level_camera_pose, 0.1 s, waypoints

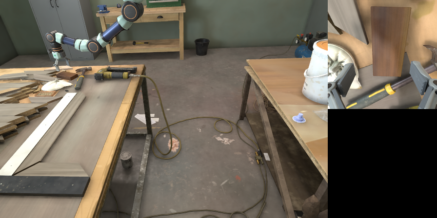R -781 594 1482, 0 100 -1, 41 1 91, 91. Base. Camera 779, -3 56 83, 100 6 0
R305649620500600499541501591091 B500500500

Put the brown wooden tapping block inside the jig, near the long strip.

R304649623499600500544500590091
